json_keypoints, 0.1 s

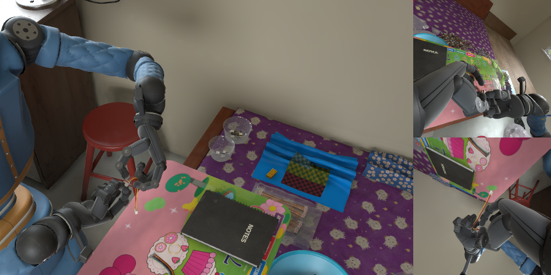R 558 37 466, 22 89 39, -6 41 -91, 0, tips 18 38 108, 25 55 109, 6 45 63, -14 43 56. L 567 39 468, -25 -90 -37, -92 10 38, 8, tips 17 -29 107, 25 -64 109, 6 -44 75, -13 -41 66. Camera 963 -453 1254, -28 64 -72, 90 43 4
{"right": {"points": [530.9, -70.4, 419.4, 558.5, 32.6, 475.3, 557.2, 40.8, 457.2], "thumb": [17.6, 37.9, 107.6], "index": [24.6, 54.6, 108.8], "middle": [5.6, 45.0, 63.1], "ring": [-13.6, 43.1, 56.2]}, "left": {"points": [597.4, 146.9, 511.7, 554.4, 40.9, 472.9, 580.4, 38.1, 462.2], "thumb": [17.0, -28.8, 107.5], "index": [25.5, -63.6, 109.2], "middle": [5.6, -43.6, 75.0], "ring": [-13.2, -40.7, 66.2]}}

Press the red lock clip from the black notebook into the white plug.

{"right": {"points": [530.9, -70.5, 419.5, 558.4, 32.6, 475.4, 557.2, 40.8, 457.2], "thumb": [18.8, 45.0, 103.6], "index": [23.6, 48.0, 104.8], "ring": [-13.4, 43.2, 56.2]}, "left": {"points": [596.3, 144.6, 516.8, 554.0, 40.4, 472.9, 580.2, 37.9, 462.5], "thumb": [17.1, -29.2, 107.6], "index": [25.4, -63.7, 109.1], "middle": [5.6, -44.1, 74.7], "ring": [-13.2, -40.7, 66.3]}}
